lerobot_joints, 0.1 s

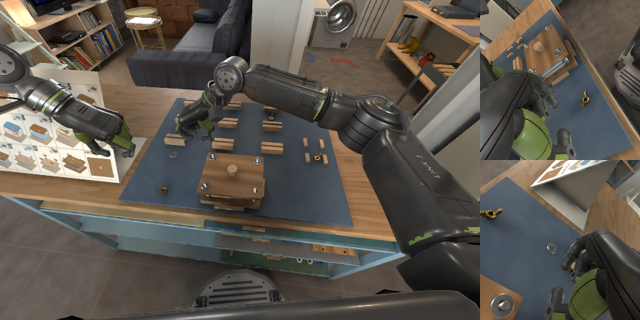R joints 84 13 -79 80 92 -62 -16, 497 93 87, 0 1 -100, 18 98 1, 13, tips 16 26 105, 18 66 106, 6 43 72, -10 40 64, -22 39 58. L joints 89 67 -77 100 126 -85 -64, 402 264 140, -1 -1 -100, 16 99 -1, 17, tips 17 -24 107, 17 -69 108, 7 -43 74, -10 -40 66, -21 -40 59. Torso joints 318. Base. Head -4 51. Camera 98 -3 481, 63 -4 -78, -7 -100 0
{"right_j1.pos": 83.5, "right_j2.pos": 13.0, "right_j3.pos": -79.2, "right_j4.pos": 79.7, "right_j5.pos": 91.6, "right_j6.pos": -61.6, "right_j7.pos": -15.9, "right_grip.pos": 14, "right_thumb_x.pos": 16.5, "right_thumb_y.pos": 26.5, "right_thumb_z.pos": 105.2, "right_index_x.pos": 17.7, "right_index_y.pos": 65.5, "right_index_z.pos": 105.5, "right_middle_x.pos": 6.2, "right_middle_y.pos": 43.4, "right_middle_z.pos": 72.1, "right_ring_x.pos": -9.8, "right_ring_y.pos": 40.3, "right_ring_z.pos": 64.1, "right_little_x.pos": -21.5, "right_little_y.pos": 39.2, "right_little_z.pos": 58.0, "left_j1.pos": 88.6, "left_j2.pos": 67.3, "left_j3.pos": -77.2, "left_j4.pos": 100.1, "left_j5.pos": 125.7, "left_j6.pos": -85.3, "left_j7.pos": -64.4, "left_grip.pos": 18, "left_thumb_x.pos": 16.7, "left_thumb_y.pos": -24.4, "left_thumb_z.pos": 106.7, "left_index_x.pos": 17.0, "left_index_y.pos": -69.5, "left_index_z.pos": 108.0, "left_middle_x.pos": 6.6, "left_middle_y.pos": -43.4, "left_middle_z.pos": 73.8, "left_ring_x.pos": -9.5, "left_ring_y.pos": -40.4, "left_ring_z.pos": 66.3, "left_little_x.pos": -21.4, "left_little_y.pos": -39.5, "left_little_z.pos": 59.1, "t1.pos": 318.0, "forward.pos": 0.0, "left.pos": 0.0, "turn_left.pos": 0.0, "pan.pos": -3.9, "tilt.pos": 51.0}

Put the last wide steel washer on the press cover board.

{"right_j1.pos": 82.3, "right_j2.pos": 4.1, "right_j3.pos": -79.3, "right_j4.pos": 69.7, "right_j5.pos": 90.2, "right_j6.pos": -59.8, "right_j7.pos": -17.7, "right_grip.pos": 21, "right_thumb_x.pos": 17.2, "right_thumb_y.pos": 22.7, "right_thumb_z.pos": 106.2, "right_index_x.pos": 17.0, "right_index_y.pos": 71.8, "right_index_z.pos": 107.9, "right_middle_x.pos": 6.2, "right_middle_y.pos": 43.5, "right_middle_z.pos": 74.4, "right_ring_x.pos": -9.8, "right_ring_y.pos": 40.4, "right_ring_z.pos": 66.5, "right_little_x.pos": -21.4, "right_little_y.pos": 39.2, "right_little_z.pos": 60.1, "left_j1.pos": 88.8, "left_j2.pos": 67.5, "left_j3.pos": -76.4, "left_j4.pos": 95.8, "left_j5.pos": 126.0, "left_j6.pos": -89.6, "left_j7.pos": -68.3, "left_grip.pos": 18, "left_thumb_x.pos": 16.7, "left_thumb_y.pos": -24.3, "left_thumb_z.pos": 106.8, "left_index_x.pos": 17.0, "left_index_y.pos": -69.5, "left_index_z.pos": 107.9, "left_middle_x.pos": 6.6, "left_middle_y.pos": -43.4, "left_middle_z.pos": 73.8, "left_ring_x.pos": -9.5, "left_ring_y.pos": -40.4, "left_ring_z.pos": 66.5, "left_little_x.pos": -20.8, "left_little_y.pos": -39.5, "left_little_z.pos": 58.4, "t1.pos": 318.0, "forward.pos": 0.0, "left.pos": 0.0, "turn_left.pos": 0.0, "pan.pos": -3.9, "tilt.pos": 51.0}
